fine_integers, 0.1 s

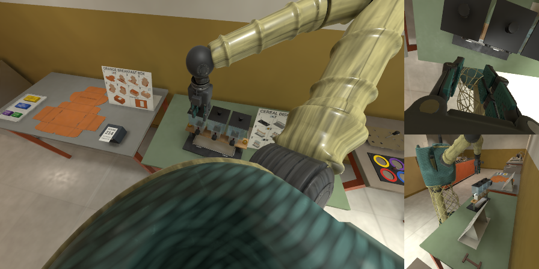R 447 -263 1190, 1 0 -100, -82 -58 -1, 40. Base. Head -34 57. Camera 108 -40 1645, 45 -30 -84, -56 -83 0
44671,-26314,118966,-27854,14456,-199,3960,0,0,0,-5989,9992

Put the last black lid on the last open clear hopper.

done
